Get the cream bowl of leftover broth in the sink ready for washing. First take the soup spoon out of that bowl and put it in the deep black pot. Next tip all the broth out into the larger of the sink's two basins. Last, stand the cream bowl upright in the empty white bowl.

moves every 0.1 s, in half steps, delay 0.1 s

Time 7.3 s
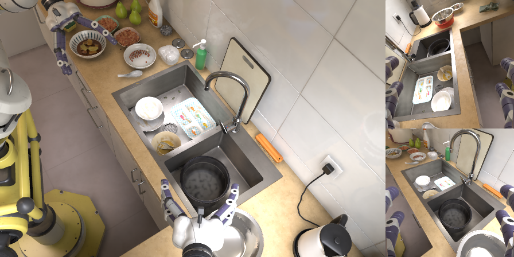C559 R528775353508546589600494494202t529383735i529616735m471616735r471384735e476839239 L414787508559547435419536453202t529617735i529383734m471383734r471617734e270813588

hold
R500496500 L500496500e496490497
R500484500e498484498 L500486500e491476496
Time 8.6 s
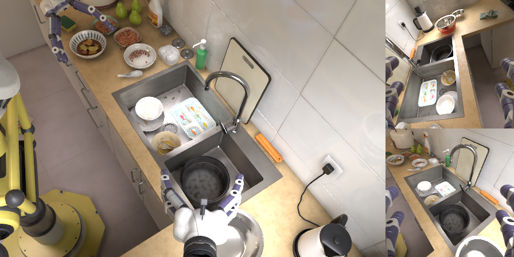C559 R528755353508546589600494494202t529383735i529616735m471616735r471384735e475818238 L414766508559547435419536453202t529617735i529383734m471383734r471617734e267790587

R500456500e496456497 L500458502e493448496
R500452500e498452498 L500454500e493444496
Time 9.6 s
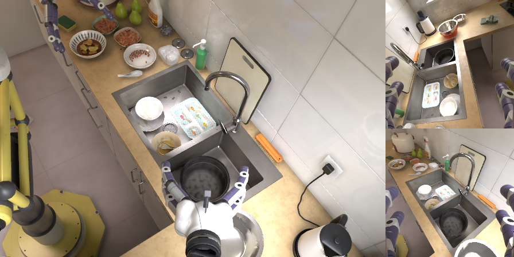C559 R528741353508546589600494494202t529383735i529616735m471616735r471384735e474802237 L414752508559547435419536453202t529617735i529383734m471383734r471617734e263769585

Lt500497500i500503500m500503500r500497500
L512506492505498507500t500488500i500512500m500512500r500488500
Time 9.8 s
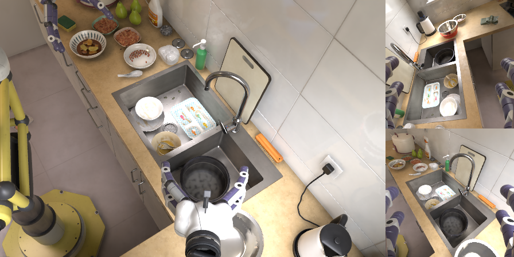C559 R528740353508546589600494494202t529383735i529616735m471616735r471384735e474802237 L414752508559547435419536453202t529617735i529383734m471383734r471617734e263769585

L526512481511498516500t500488500i500512500m500512500r500488500
L540518473514496523500t500490500i500511500m500511500r500489500
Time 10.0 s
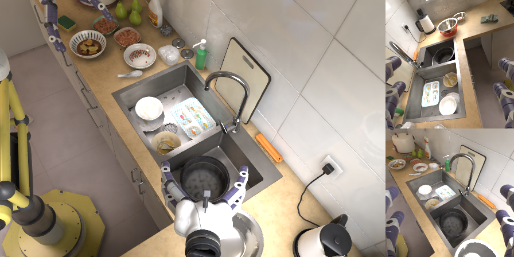C559 R528740353508546589600494494202t529383735i529616735m471616735r471384735e474802237 L415753507558550436419534453192t529609735i529391735m471391735r471609735e265769586

L542518474514496523500t500494500i500511500m500511500r500489500
L535516476515496519500t500495500i500511500m500511500r500489500
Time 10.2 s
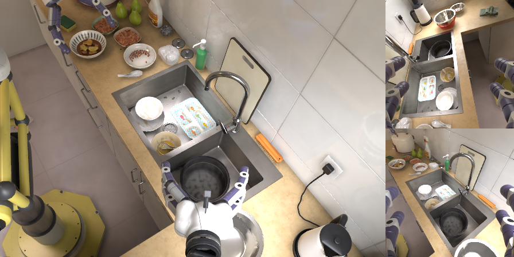C559 R528741353508546588600494494202t529383735i529616735m471616735r471384735e474802237 L419755504554558440417529453180t529603735i529398735m471398735r471602735e278771591

L533514476515494519500t500495500i500511500m500511500r500489500
L536514474515494519500t500493500i500511500m500511500r500489500
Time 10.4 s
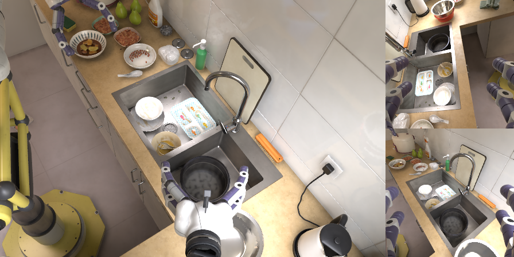C559 R528740353508546588600494494202t529383735i529616735m471616735r471384735e474802237 L422757502551565444416526453169t529600735i529405735m471405735r471595735e295774595

L538516475515494519500t500492500i500511500m500511500r500489500e643500508
L540520473516494522500t500492500i500511500m500511500r500489500e641484499
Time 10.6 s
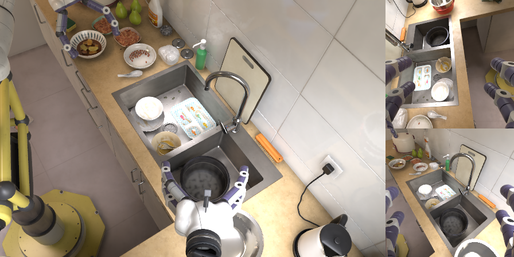C559 R528741353508546588600494494202t529383735i529616735m471616735r471384735e474802237 L426759500548571448415522452158t529595735i529412735m471412735r471588735e310776597

L545522468518490522500t500492500i500511500m500511500r500489500
L552526463520488524500t500491500i500512500m500512500r500488500
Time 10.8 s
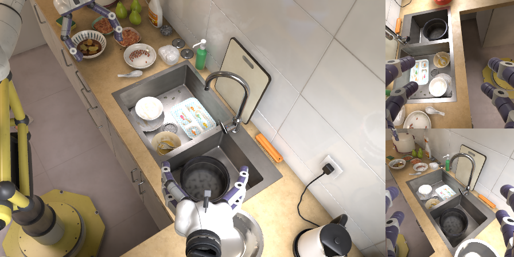C559 R528740353508546588600494494202t529383735i529616735m471616735r471384735e474802237 L431762497542579455415517450143t529589735i529420735m471420735r471580735e333773597

L552528461522486525500t500491500i500512500m500512500r500488500
L557532460521484527500t500491500i500512500m500512500r500488500
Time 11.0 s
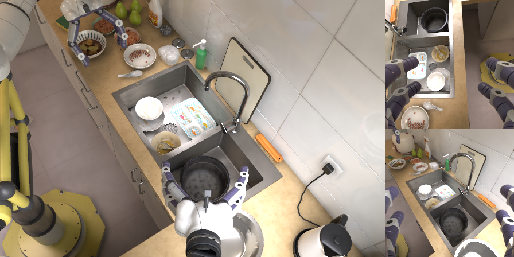C559 R528741353508546588600494494202t529383735i529616735m471616735r471384735e474802237 L435765494538584461416513448133t529584735i529426735m471426735r471574735e341772595

L564540455525478527500t500490500i500512500m500512500r500488500
L573548451528472526500t500490500i500512500m500512500r500488500e641440436
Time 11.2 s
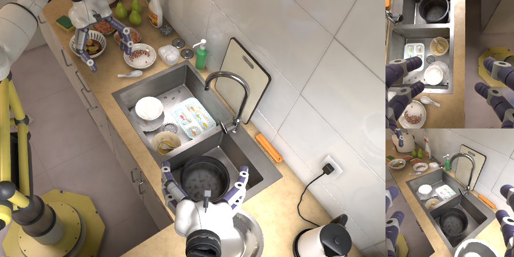C559 R528740353508546588600494494202t529383735i529616735m471616735r471384735e474802237 L441769490531590469418509443121t529579735i529433735m471433735r471567735e357768591

L580556446528466524500t500490500i500512500m500512500r500488500e617422433
L580562446527462518500t500490500i500512500m500512500r500488500e608430427
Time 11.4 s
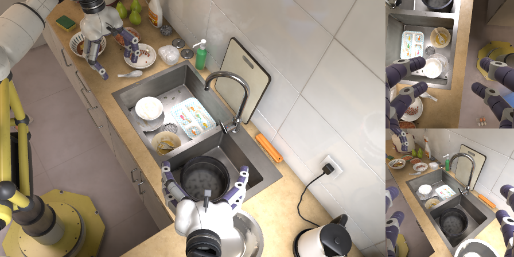C559 R528741353508546588600494494202t529383735i529616735m471616735r471384735e474802237 L449775486524595481424506435107t529572735i529440735m471440735r471560735e372763584

L581568451524462511500t500489500i500512500m500512500r500488500e595446429
L587582452518462502500t500488500i500512500m500512500r500488500e565440439
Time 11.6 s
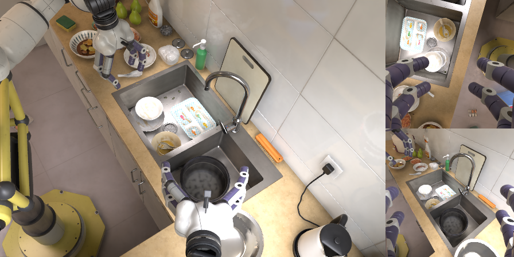C559 R528740353508546588600494494202t529383735i529616735m471616735r471384735e474802237 L457782481518598494434507425093t529565735i529447735m471447735r471553735e384755577

L588590456511468494500t500488500i500512500m500512500r500488500e539452457
L585594464501474486500t500488500i500513500m500513500r500488500e529498477
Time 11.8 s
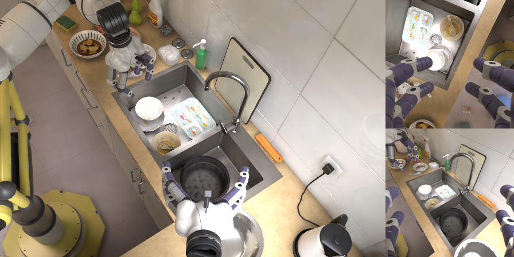C559 R529741353508546588600494494202t529383735i529616735m471616735r471384735e474802237 L466791476515599503445511417078t529558735i529454735m471454735r471546735e393749569

L585602470491482482500t500488500i500512500m500512500r500488500e521540496
L583606473482490476500t500487500i500513500m500513500r500487500
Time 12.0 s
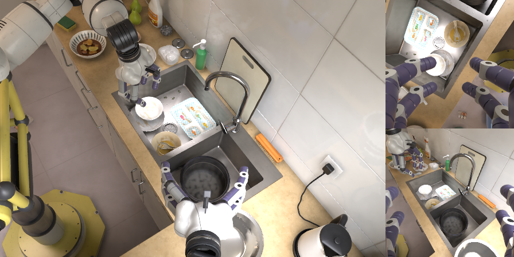C559 R528740353508546589600494494202t529383735i529616735m471616735r471384735e474802237 L476801472518598505453513413063t529550735i529462735m471462735r471539735e398747564

L578606477477494473500t500487500i500511500m500511500r500488500
L575610480471498470500t500487500i500506500m500506500r500494500
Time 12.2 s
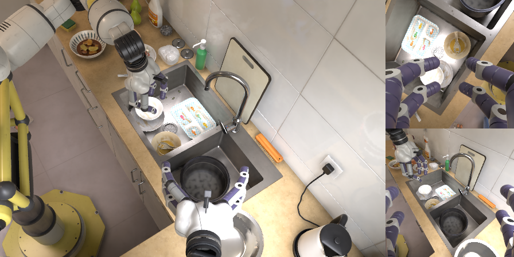C559 R528741353508546589600494494202t529383735i529616735m471616735r471384735e474802237 L485812469524597501457511410047t529542735i529469735m471469735r471531735e400753564

L574612484469502470500t500487500i500504500m500504500r500496500
L570618485469502471500t500498499i500503499m500503499r500497499
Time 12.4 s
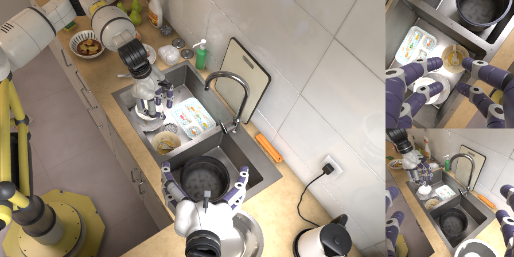C559 R528740353508546589600494494202t529383735i529616735m471616735r471384735e474802237 L493824466533594492459507409035t529533735i529473735m471473735r471527735e399762567

L566620486471502472500t500493497i500514495m500514495r500486495e456606538
L558622487474502475500t500498499i500502499m500502499r500498499e457598532
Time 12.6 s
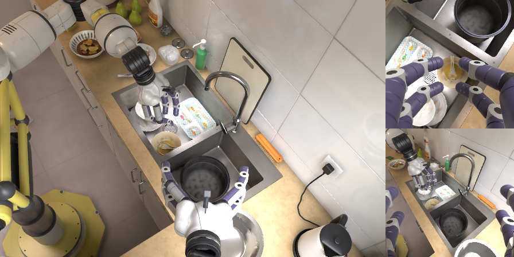C559 R528740353508546589600494494202t529383735i529616735m471616735r471384735e474802237 L501836464540590483459501409030t529530734i529475734m471475734r471525734e397773570

L545616490478502477500t500490498i500509497m500509497r500491497e461600523
L527592495485502483500t500486496i500515494m500515494r500486494e466590516
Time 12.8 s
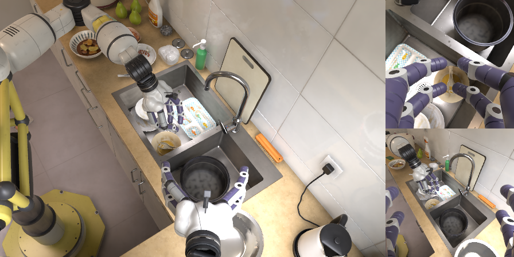C559 R528740353508546589600494494202t529383735i529616735m471616735r471384735e474802237 L509852462547585475458496409020t529526733i529481732m471481732r471519732e393788573

L510560500t500485495i500520492m500520492r500480492
L502528500t500504503i500489504m500489504r500510504
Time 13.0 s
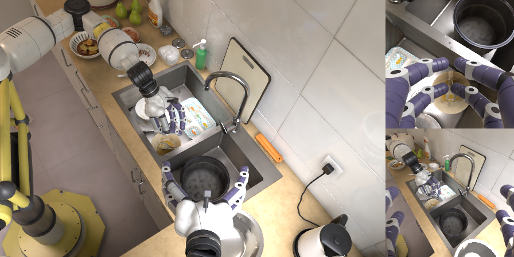C559 R528740353508546589600494494202t529383735i529616735m471616735r471384735e474802237 L510858462549582472458495409000t529515730i529493728m471490729r471511729e391794573

L500510500
L500500500498500498500
